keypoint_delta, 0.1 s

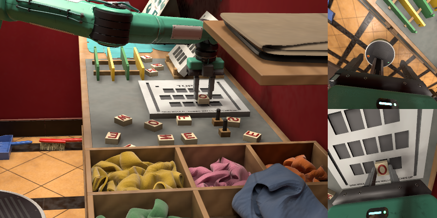R 149 579 1611, 0 100 0, 99 0 16, 35. L -417 352 1939, 0 100 0, 64 0 -77, 110. Base. Camera 636, 1 37 93, 100 -4 0

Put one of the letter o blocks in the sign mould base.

R499509501536499506467499495 L500500500
